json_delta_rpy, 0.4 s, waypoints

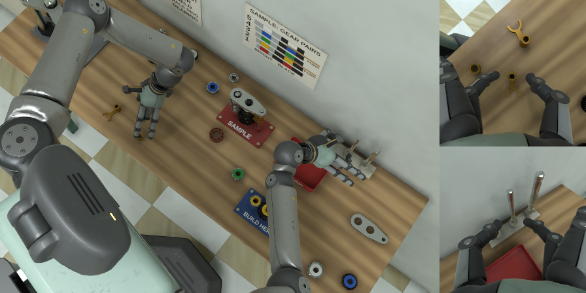R 733 -100 115, 77 -28 -57, -34 -94 0, 37, tips 0 -28 145, 23 102 129, 0 27 147, -23 101 131. L 374 412 48, -39 26 -88, 56 83 0, 46, tips 0 33 145, 23 -100 131, 0 -31 147, -23 -100 131. Base. Camera 154 -229 1448, 22 26 -94, 76 -65 0

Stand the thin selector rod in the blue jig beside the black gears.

{"right": {"position": {"x": 0.1, "y": -0.2, "z": -0.1}, "grip": 0.30, "thumb": {"thumb_x": 0.0, "thumb_y": 0.0, "thumb_z": -0.1}, "index": {"index_x": 0.0, "index_y": 0.1, "index_z": 0.3}, "middle": {"middle_x": 0.0, "middle_y": 0.3, "middle_z": 0.1}, "ring": {"ring_x": 0.0, "ring_y": 2.7, "ring_z": -2.6}}, "left": {"position": {"x": -0.1, "y": -2.1, "z": -0.1}, "rotation": {"roll": 0.0, "pitch": 0.0, "yaw": 0.1}, "thumb": {"thumb_x": 0.0, "thumb_y": 0.3, "thumb_z": 0.0}, "index": {"index_x": 0.0, "index_y": -2.7, "index_z": -2.6}, "middle": {"middle_x": 0.0, "middle_y": -0.1, "middle_z": -0.1}, "ring": {"ring_x": 0.0, "ring_y": -3.9, "ring_z": -3.9}}, "base": {"forward": 0.1, "left": 0.0, "turn_left": 0.0}}
